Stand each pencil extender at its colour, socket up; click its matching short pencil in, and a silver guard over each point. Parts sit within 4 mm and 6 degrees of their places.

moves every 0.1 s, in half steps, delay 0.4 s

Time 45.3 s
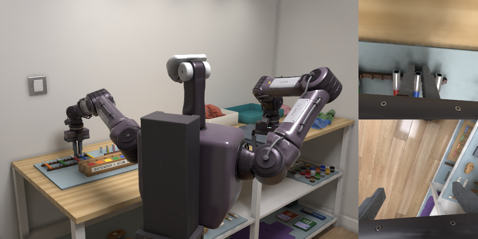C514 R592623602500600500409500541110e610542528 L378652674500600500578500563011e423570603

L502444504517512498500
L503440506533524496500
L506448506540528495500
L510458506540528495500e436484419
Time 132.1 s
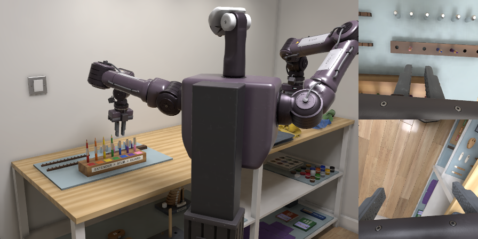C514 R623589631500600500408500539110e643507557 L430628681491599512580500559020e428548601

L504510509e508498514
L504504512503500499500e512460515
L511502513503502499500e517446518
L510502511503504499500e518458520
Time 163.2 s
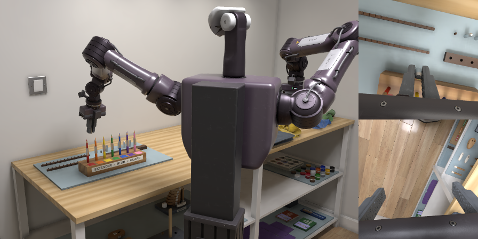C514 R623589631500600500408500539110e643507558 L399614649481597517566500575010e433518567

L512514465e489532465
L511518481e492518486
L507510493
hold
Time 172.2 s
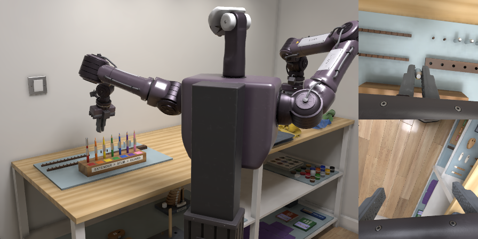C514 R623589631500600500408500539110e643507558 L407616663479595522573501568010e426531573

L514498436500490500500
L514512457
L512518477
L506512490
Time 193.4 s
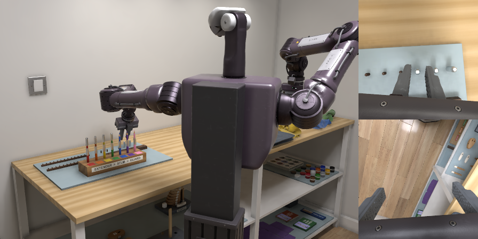C514 R623589631500600500408500539110e643507557 L429641712478590537586500551022e434569613

L502534497
L499530497
L499522497
L502510497
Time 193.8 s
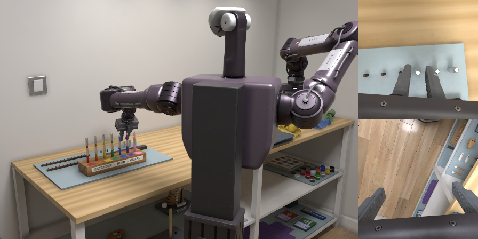C514 R623589631500600500408500539110e643507557 L429644712478590537586500551022e434570613

hold
hold
L499498497502500501478
hold
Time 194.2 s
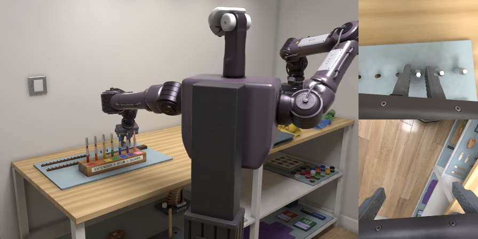C514 R623589631500600500408500539110e643507557 L428651712478590537586500551022e435572613

hold
L502496497
hold
hold
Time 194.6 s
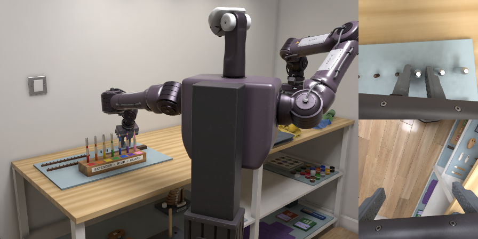C514 R623589631500600500408500539110e643507557 L428651712477590538586500551022e435572613

hold
hold
L501480498
L502460497
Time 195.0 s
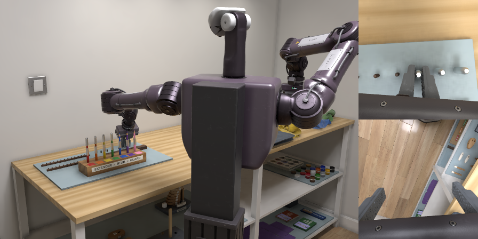C514 R623589631500600500408500539110e643507557 L429651712477590538586500551010e435572613

L501432491
L500410484
L500402465500498500500
L500410442498494499500
L500428420498492499500
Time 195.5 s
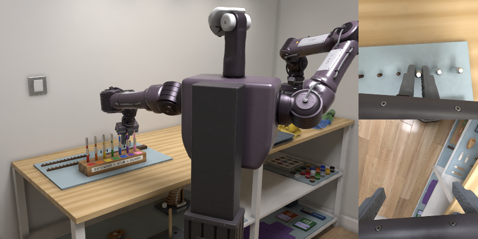C514 R623589631500600500408500539110e643507557 L429643712477590538586500551010e433569612

L501444407500492500500
L501456398500490500500e475440426
L503458396498490499500
L501460395498490499500
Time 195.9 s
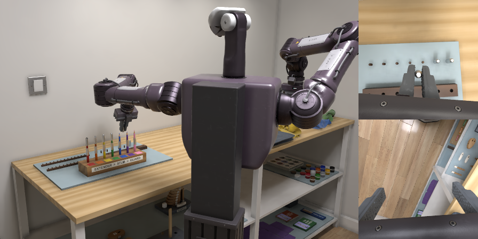C514 R623589631500600500408500539110e643507557 L428624701476590537584500554010e428558603

L501462395500490500500e499436417
L505466400500490500500e510430422
L510472407498492499500e516436428
L513486421498494499500e515460441
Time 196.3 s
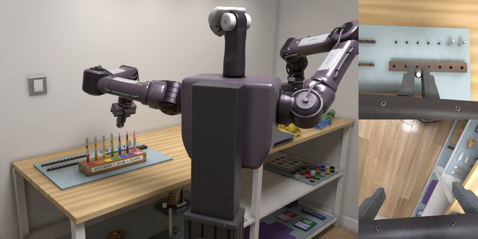C514 R623589631500600500408500539110e643507558 L428615679473590535580500560010e423545585

L517500438
L515512460
L511518478
L506512490
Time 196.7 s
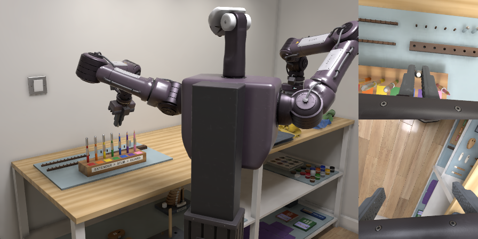C514 R623589631500600500408500539110e643508558 L430609659471590533576500565010e426532568

hold
hold
L501504498
L501510498
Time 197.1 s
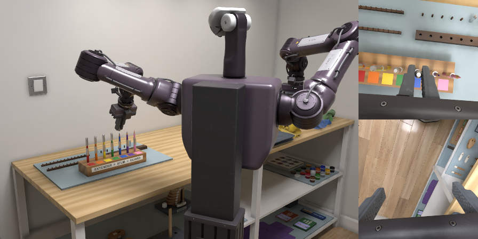C514 R623589631500600500408500539110e643508558 L432612653471590533576500565010e427531564

L499518497
L499524497
L501526498
L501526498
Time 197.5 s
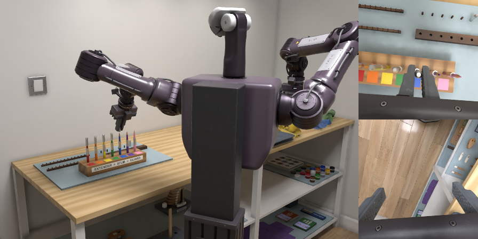C514 R623589631500600500408500539110e643508558 L433613653471590533576500565010e427531564

L502522497
L502516497
L500514496
L501518494
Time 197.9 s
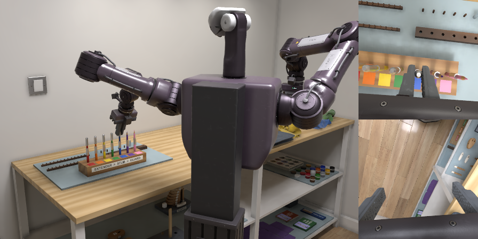C514 R623589631500600500408500539110e643508558 L432619653471590533576500566010e426532566

L500518496
hold
hold
L499508497
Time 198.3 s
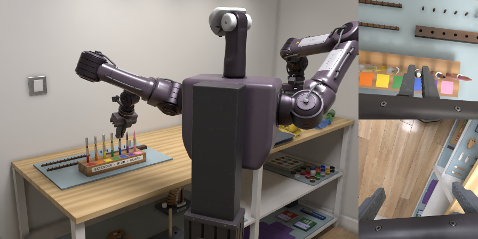C514 R623589630500600500408500539110e643508558 L433621653470589534575500566010e426532566

L498500496497500498512
R498498499 L498498496
hold
hold
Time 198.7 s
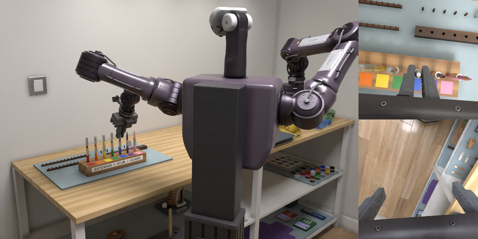C514 R623589630500600500408500539110e643508558 L433621653470589534576500566010e426532567

L502498497
hold
L500496500
L491488511
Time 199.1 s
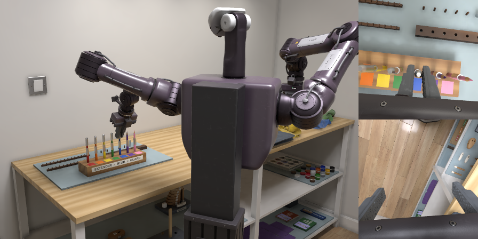C514 R623589631500600500408500539110e643508558 L432621653471590533575500566022e426532566

L482480526
L479484557500502500500
L485496587502506501500
L500514603502508501500
